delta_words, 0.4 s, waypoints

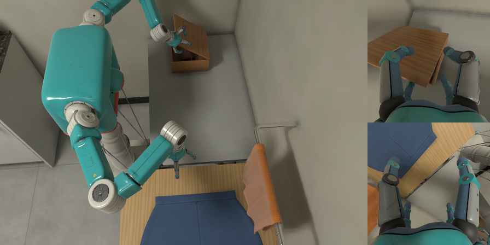R -38 1065 445, 0 100 0, -8 0 100, 126, tips 0 -73 123, 72 0 123, 0 72 123, -72 0 123. L -12 1181 1188, 54 74 41, 80 -30 -52, 78, tips 0 45 124, 45 0 123, 0 -46 123, -45 0 123. Camera 1429, -1 87 50, 100 1 0

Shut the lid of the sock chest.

R right 0 L left 28 down 59 near 5 tipnear 2 ccw 15 tipright 2 close 2i500500500m500502500r500500500
